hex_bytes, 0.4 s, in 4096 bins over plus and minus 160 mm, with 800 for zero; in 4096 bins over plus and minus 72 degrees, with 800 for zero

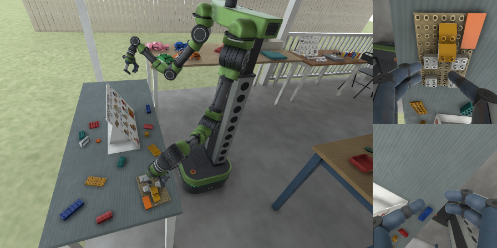R -389 657 1364, 0 100 0, 53 0 85, 30, tips 0 -24 130, 12 23 131, -12 23 130. L -86 806 499, -5 98 17, -93 1 -36, 44, tips 0 31 145, 12 -30 146, -12 -30 147. Base. Camera 879, 5 65 76, 100 -8 0

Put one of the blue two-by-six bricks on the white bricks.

800800800800800800C1A80080080080080080080080080032F5E083F8A2830BAD8E380080B80D800800800800800800800800800
